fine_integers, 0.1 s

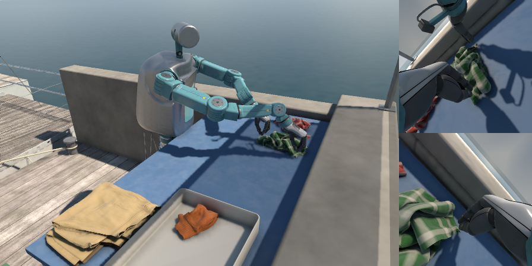R 753 -255 46, 3 -1 -100, 98 -19 3, 0, tips 14 42 124, 23 52 126, 4 51 125. L 578 -115 45, 0 0 -100, -99 15 0, 0, tips 14 -42 124, 22 -52 125, 4 -51 125. Base. Camera 595 -1519 752, -22 86 -46, 97 24 -3
75290,-25452,4585,24026,19850,303,0,1401,4240,12364,2256,5207,12590,364,5117,12539,57784,-11522,4490,-20473,23824,-24,0,1417,-4206,12385,2203,-5227,12545,393,-5138,12485,0,0,0

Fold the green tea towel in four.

75172,-25025,4624,24300,19519,300,2722,1406,2442,12371,2305,6809,12648,314,6958,12636,58134,-11533,4540,-20261,24003,-21,3079,1420,-2203,12394,2259,-7233,12603,391,-6757,12549,-5,-25,-1
